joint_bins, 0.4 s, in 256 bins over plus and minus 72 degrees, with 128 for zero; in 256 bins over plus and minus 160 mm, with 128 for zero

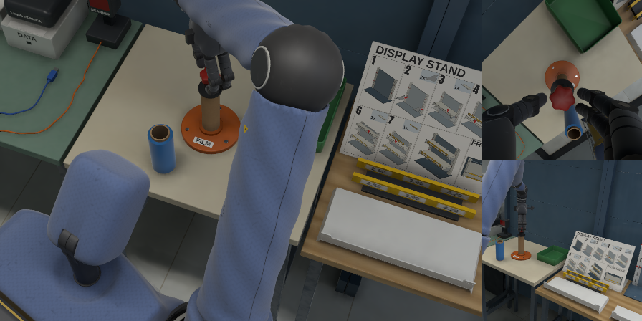R joints 152 -4 -127 103 -33 51 -41, 607 204 222, 0 0 -100, -42 -91 0, 52, tips 0 -38 176, 15 37 178, -15 37 178. Torso joints 452. Camera -167 -453 1445, 44 31 -84, 62 -79 2

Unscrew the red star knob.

120 132 139 126 108 125 199 88 128 128 128 128 128 128 128 128 128 128
